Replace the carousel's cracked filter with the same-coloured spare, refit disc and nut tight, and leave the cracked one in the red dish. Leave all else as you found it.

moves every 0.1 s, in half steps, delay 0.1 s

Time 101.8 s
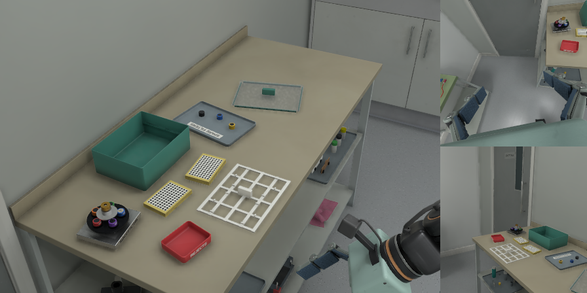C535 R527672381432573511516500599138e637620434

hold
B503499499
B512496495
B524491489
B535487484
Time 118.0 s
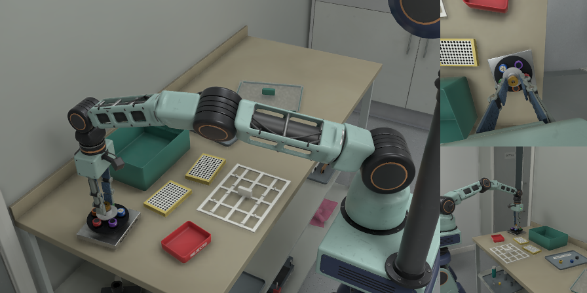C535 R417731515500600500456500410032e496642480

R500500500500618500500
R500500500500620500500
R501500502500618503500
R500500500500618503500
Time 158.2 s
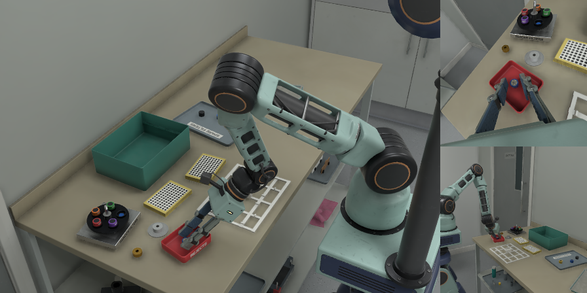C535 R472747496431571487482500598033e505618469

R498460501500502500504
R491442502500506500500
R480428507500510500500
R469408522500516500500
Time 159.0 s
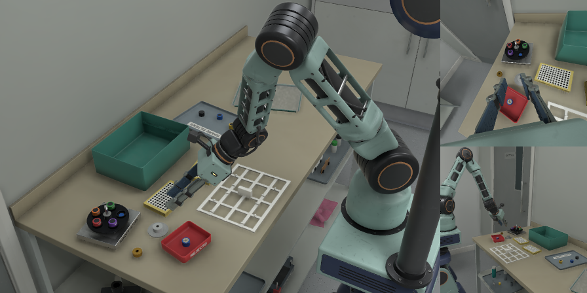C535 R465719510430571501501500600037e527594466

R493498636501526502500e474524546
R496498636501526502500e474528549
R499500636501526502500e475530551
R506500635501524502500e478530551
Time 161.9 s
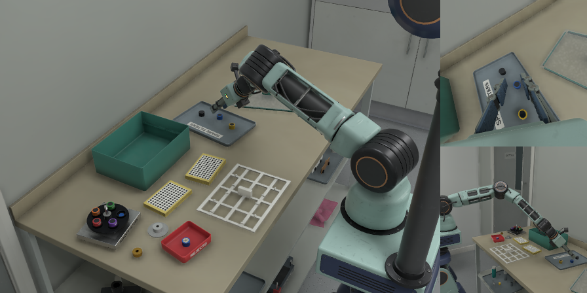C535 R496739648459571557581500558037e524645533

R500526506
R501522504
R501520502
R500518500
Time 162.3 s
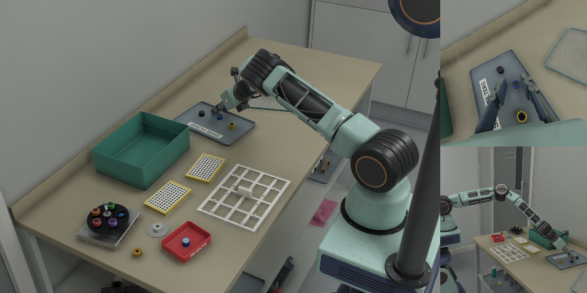C535 R496744649459571557581500558037e524648535

hold
hold
hold
R500500500500500500477
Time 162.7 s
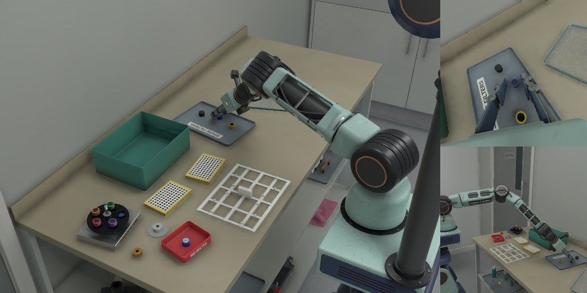C535 R496746649459571557581500558037e524649535

hold
hold
hold
hold
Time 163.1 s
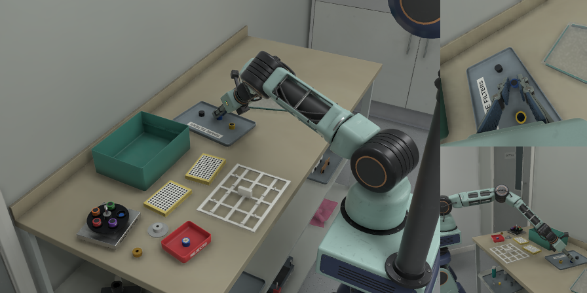C535 R496746649459571557581500558021e524649535

hold
R500500500500500500492
hold
hold
hold
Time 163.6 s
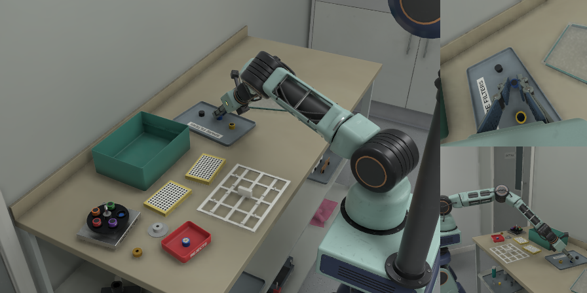C535 R496746649459571557581500558020e524649535

hold
R500480500
R500458500500498500500e496478493
R497432500499494498500
R496414498499490498500
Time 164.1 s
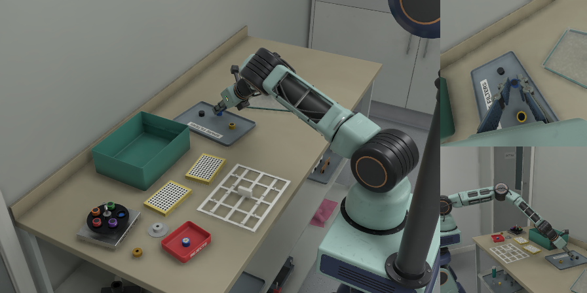C535 R496740649458571557581500559020e524647534

R490404488500488500500
R477410470500486500500e496440471
R456440446500484500500e483450459
R439472426500486500500e475458450
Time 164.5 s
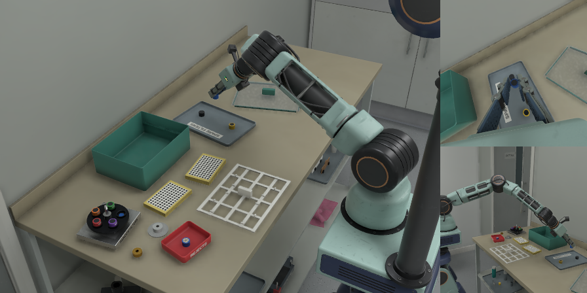C535 R492720644453571552575500567020e525634530

R431492417500488500500e473464447
R430498415499488498500e474470448
R431500417499486498500e475474450
R430502415500486500500e477478449
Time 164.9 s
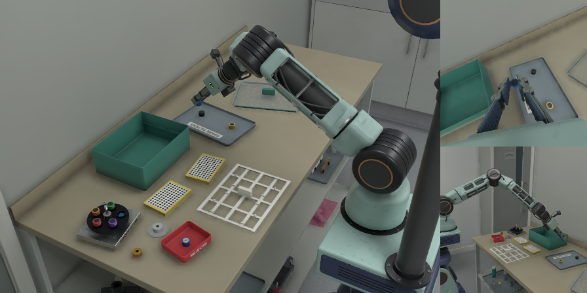C535 R477718626448571548568500574020e519625518

R431500414498488501500e480478449
R433502413497488500500
R437500415499488498500
R439500410500488500500
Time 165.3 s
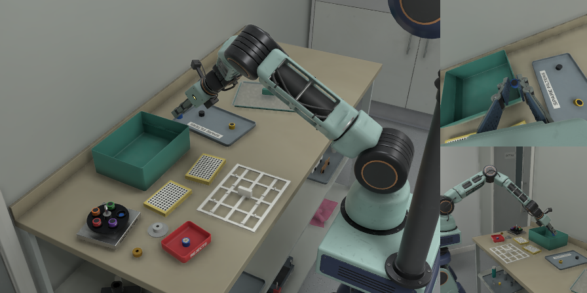C535 R462718607444571542560500580020e514620507

R442498408500488500500e487482448
R446500407500486500500e487484445
R449500407500486500500e491484450
R453502403500488500500e495482449
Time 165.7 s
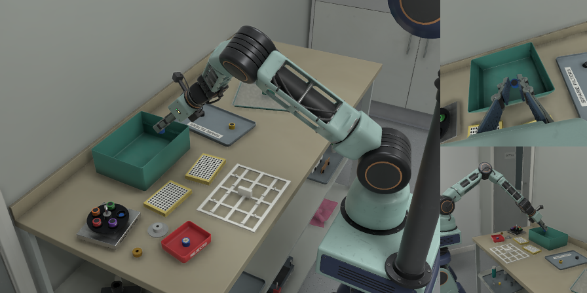C535 R449718586440571537552500585020e512616495

R458500402500488500500e498482449
R461500399497486500500e500482448
R465500398497486500500
R466500397500486500500
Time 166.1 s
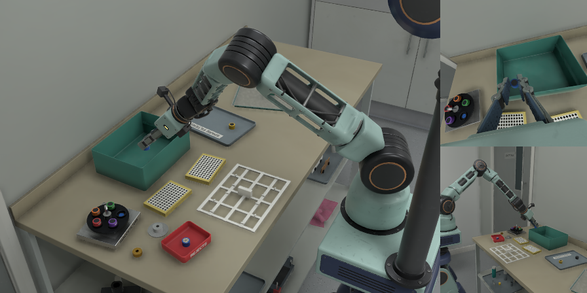C535 R440718564437571531544500590020e511612483

R469500394500486500500
R471500393500486500500
R474502396499488498500
R474500396499488498500e508490448
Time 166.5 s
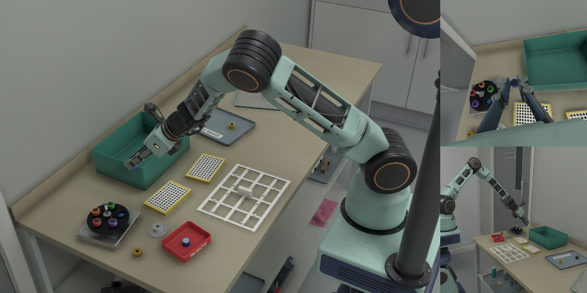C535 R434718541434571525535500594020e512608471

R472500394500486500500
R476506402500486500500
R482532431498486501500
R490558464498488501500
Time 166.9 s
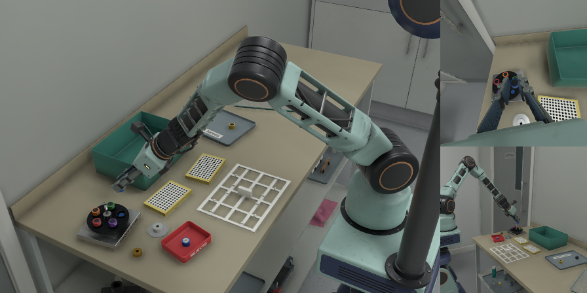C535 R428719519432571518525500597020e514606460

R497564487
R500550497
R502534499
R500522500
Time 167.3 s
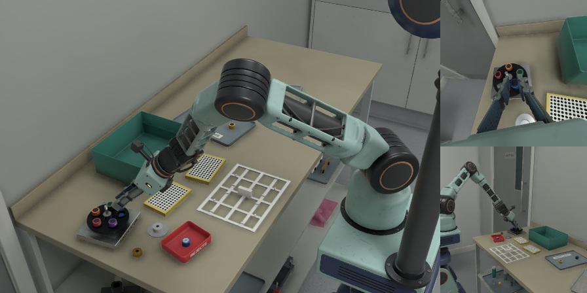C535 R428732516431571515521500598020e507615457

R500512500
hold
R500500500
R500500500
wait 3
R500504500
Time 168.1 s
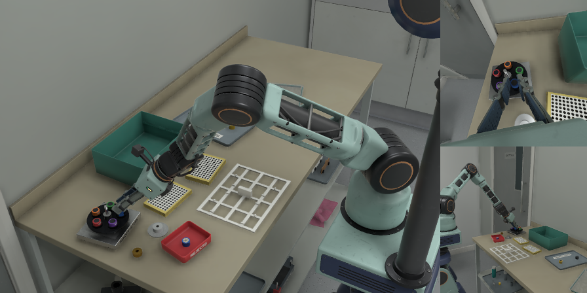C535 R427734516431571515521500598020e506618457

R500508500
R500510500
R500510500
R500510500
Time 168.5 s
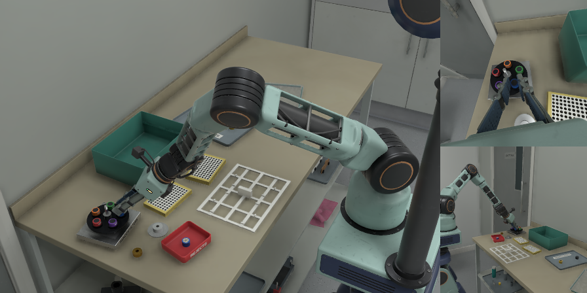C535 R427736516431571515521500598020e505619457

R500510500
R500500500
hold
hold
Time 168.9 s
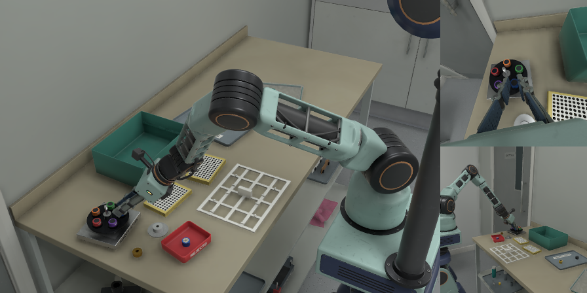C535 R427736516431571515522500598020e505620457

hold
hold
hold
R502496499
R502494499
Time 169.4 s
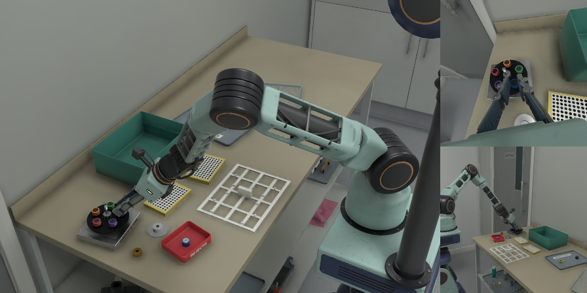C535 R427736516431571515521500598020e505620457

R500494500
hold
hold
hold
hold
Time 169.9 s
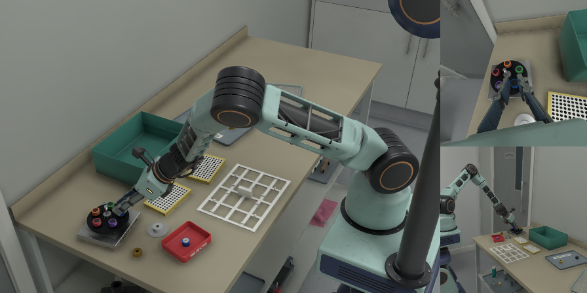C535 R428735516431571515521500598020e505619457

R500498500
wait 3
R500502500
R500506500
R500510500
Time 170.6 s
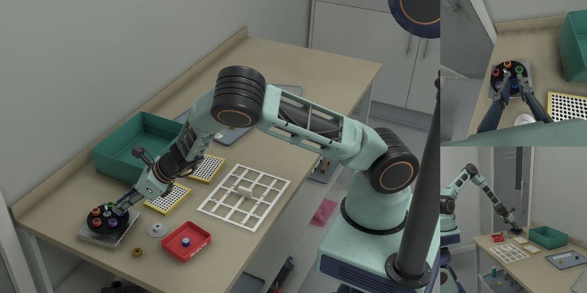C535 R428735516431571515522500598020e505619457

R500512500
R500508500
hold
hold
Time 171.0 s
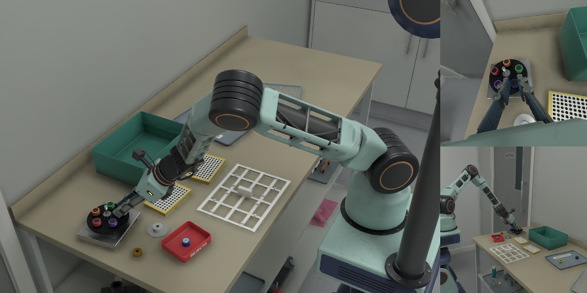C535 R427737516431571515521500598020e504620457

R500500500500500500510
R500500500500500500508
hold
hold
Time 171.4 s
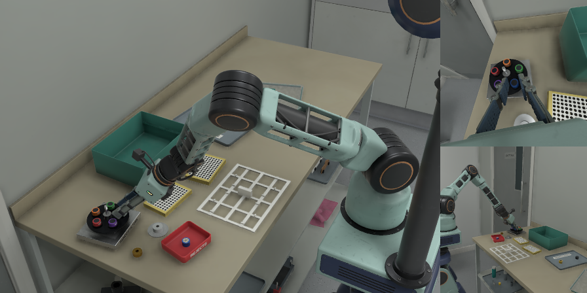C535 R427737516431571515521500598029e504621457

R500498500
R500484500
R500468500
R500456500
R502452499500500500513
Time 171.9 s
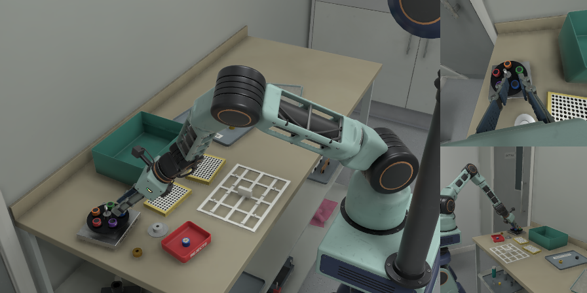C535 R428734516431571515522500598029e506617457

R517450496500498500500
R537456491500496500500
R562474486500496500500
R584496481500496500500e526476481
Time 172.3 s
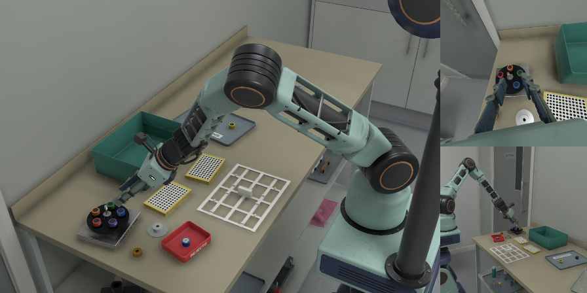C535 R433722515431571514520500598042e515606458

R588522480500496500500e506498479
R575546483500494500500e483522486
R550568491e459550493
R523576496500496500500e449566496
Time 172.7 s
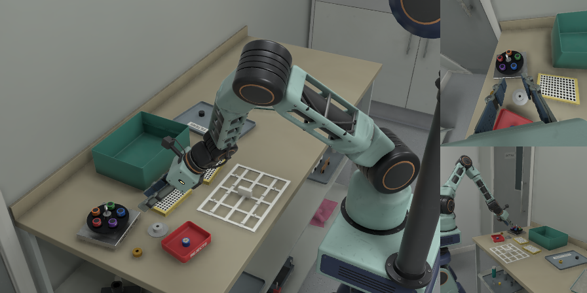C535 R449727511430570512517500599042e515606454

R507562499e459558501
R502540499499498498500e476538502
R502520499e489518502
hold
